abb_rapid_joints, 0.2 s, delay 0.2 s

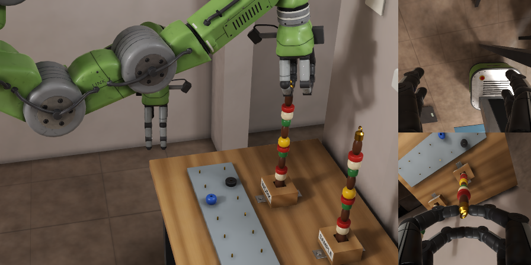R joints -18 51 42 30 111 151 62, 669 -34 270, 16 -6 -99, 34 94 0, 9, tips 18 -13 131, 18 12 130, -18 5 129, -18 -5 129. L joints 14 -33 57 88 59 -147 133, 383 271 4, 0 0 -100, -5 -100 0, 126, tips 18 74 147, 18 -74 147, -18 -74 147, -18 74 147. Torso joints 605. Base. Camera 384 -1052 843, 7 84 -54, 100 -8 0
T_ROB_R: MoveAbsJ [-17.9,50.7,41.8,29.5,110.8,151.2,62.1], vmax, fine, tool0;
T_ROB_R: g_MoveTo 9.1;
T_ROB_R: Set_thumb [18.4,-12.9,130.7];
T_ROB_R: Set_index [18.4,12.2,130.5];
T_ROB_R: Set_middle [-18.4,5.0,128.7];
T_ROB_R: Set_ring [-18.4,-5.3,129.0];
T_ROB_L: MoveAbsJ [13.6,-32.6,57.4,87.7,59.4,-147.1,133.0], vmax, fine, tool0;
T_ROB_L: g_MoveTo 126.1;
T_ROB_L: Set_thumb [18.4,74.0,146.6];
T_ROB_L: Set_index [18.4,-74.0,146.6];
T_ROB_L: Set_middle [-18.4,-74.0,146.6];
T_ROB_L: Set_ring [-18.4,74.1,146.5];
Set_torso [605.3];
Set_base [0.0,0.0,0.0];

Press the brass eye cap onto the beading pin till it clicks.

T_ROB_R: MoveAbsJ [-17.9,50.0,41.7,30.2,111.0,150.8,62.4], vmax, fine, tool0;
T_ROB_R: g_MoveTo 15.0;
T_ROB_R: Set_thumb [18.0,-15.7,130.5];
T_ROB_R: Set_index [18.4,14.4,131.4];
T_ROB_R: Set_middle [-18.4,11.2,129.0];
T_ROB_R: Set_ring [-18.4,-11.4,129.2];
T_ROB_L: Set_index [18.4,-74.1,146.5];
T_ROB_L: Set_middle [-18.4,-74.1,146.5];
Set_base [0.0,0.1,0.0];
